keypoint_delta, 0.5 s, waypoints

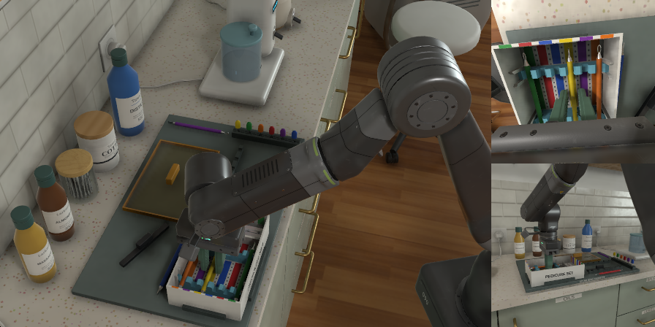R -60 965 713, -1 100 1, -96 -1 27, 17. Base. Camera 1007, 0 70 71, 100 0 0

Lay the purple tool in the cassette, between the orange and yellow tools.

R500469502494499501505499498
